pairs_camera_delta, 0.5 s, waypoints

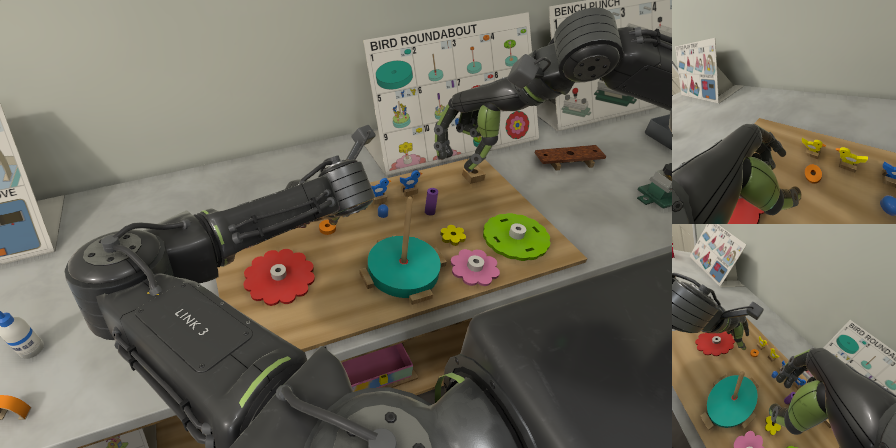R 189 -104 693, -15 80 58, -66 -52 54, 30, tips 15 24 124, 24 70 125, 7 69 125, -10 41 66, -22 39 60. L -35 -18 822, 20 38 90, 90 30 -33, 31, tips 15 -15 124, 15 -78 125, 6 -44 75, -10 -40 66, -21 -39 60. Base. Camera 641, -4 -73 -68

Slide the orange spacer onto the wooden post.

R: position x=+0 y=+0 z=+0 grip=+1 thumb thumb_x=+0 thumb_y=-1 thumb_z=+0 index index_x=+0 index_y=+1 index_z=+0 middle middle_x=+0 middle_y=+0 middle_z=+0 ring ring_x=+0 ring_y=+0 ring_z=+0 little little_x=+0 little_y=-1 little_z=-1 | L: position x=+11 y=+1 z=+31 rotation rx=+1.3 ry=-9.4 rz=-11.4 grip=+1 thumb thumb_x=+0 thumb_y=+0 thumb_z=+0 index index_x=+0 index_y=+0 index_z=+0 middle middle_x=+0 middle_y=+0 middle_z=+0 ring ring_x=+0 ring_y=+0 ring_z=+0 little little_x=+0 little_y=+0 little_z=+0 | base forward=+0 left=+0 turn_left=+0.0
